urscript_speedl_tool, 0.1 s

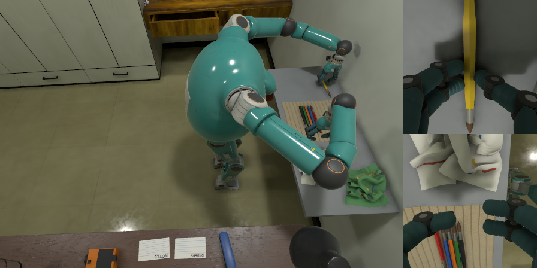R 471 880 516, -1 100 0, -100 -1 -1, 26, tips 0 -23 129, 12 21 131, -12 21 130. L 671 994 952, 0 100 -2, 100 0 3, 9, tips 0 13 145, 12 -14 146, -12 -12 147. Base. Camera 1840, -4 85 53, 100 5 0

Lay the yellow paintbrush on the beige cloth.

speedl(in_tool([0.000, 0.000, 0.000, 0.00, 0.00, 0.00]), a=5) # right
rq_move(201) # right
set_thumb([0.000, 0.000, 0.000]) # right
set_index([0.000, 0.000, 0.000]) # right
set_middle([0.000, 0.000, 0.000]) # right
speedl(in_tool([-0.001, 0.002, -0.013, 0.00, 0.00, 0.00]), a=5) # left
rq_move(255) # left
set_thumb([0.000, 0.000, 0.000]) # left
set_index([0.000, 0.000, 0.000]) # left
set_middle([0.000, 0.000, 0.000]) # left
set_base([0.000, 0.000, 0.00])
